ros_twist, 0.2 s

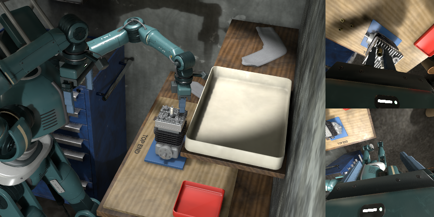R 311 -167 527, 0 0 -100, 0 -100 0, 110. L 504 285 219, 0 -1 -100, 35 -94 1, 22. Base. Camera 799 -1071 1240, -21 77 -60, 96 29 3

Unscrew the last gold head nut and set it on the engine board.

right_twist: {linear: {x: 0.000, y: 0.000, z: 0.000}, angular: {x: 0.00, y: 0.00, z: 0.00}}
right_gripper: {position: 0.110}
left_twist: {linear: {x: 0.000, y: -0.001, z: 0.002}, angular: {x: 0.00, y: -0.05, z: -1.97}}
left_gripper: {position: 0.022}
cmd_vel: {linear: {x: 0.000, y: 0.000}, angular: {z: 0.00}}
